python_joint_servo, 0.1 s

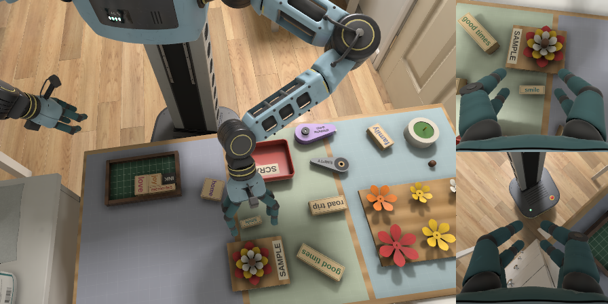R joints 91 69 -106 128 106 -79 -6, 289 -193 93, -37 21 -91, 49 87 0, 26, tips 19 -21 131, 19 21 131, -19 21 131, -19 -21 131. L joints 64 69 -85 119 -144 71 -6, 508 311 61, 54 21 -81, 36 -93 0, 79, tips 19 48 131, 19 -47 131, -19 -47 131, -19 47 131. Torso joints 678. Base. Camera 703 312 825, -43 -9 -90, -12 99 -5
right.servo_j([1.588, 1.199, -1.847, 2.230, 1.857, -1.383, -0.103])
right.gripper.move(0.026)
right.move_thumb(0.019, -0.021, 0.131)
right.move_index(0.019, 0.021, 0.131)
right.move_middle(-0.019, 0.021, 0.131)
right.move_ring(-0.019, -0.021, 0.131)
left.servo_j([1.118, 1.197, -1.488, 2.082, -2.521, 1.233, -0.110])
left.gripper.move(0.079)
left.move_thumb(0.019, 0.048, 0.131)
left.move_index(0.019, -0.047, 0.131)
left.move_middle(-0.019, -0.047, 0.131)
left.move_ring(-0.019, 0.047, 0.131)
torso.move(0.678)
base.move(0.000, 0.000, 0.000)

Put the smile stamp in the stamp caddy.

right.move_thumb(0.019, -0.020, 0.131)
left.servo_j([1.099, 1.184, -1.499, 2.062, -2.546, 1.214, -0.098])
left.gripper.move(0.067)
left.move_thumb(0.019, 0.039, 0.131)
left.move_index(0.019, -0.038, 0.131)
left.move_middle(-0.019, -0.038, 0.131)
left.move_ring(-0.019, 0.038, 0.131)
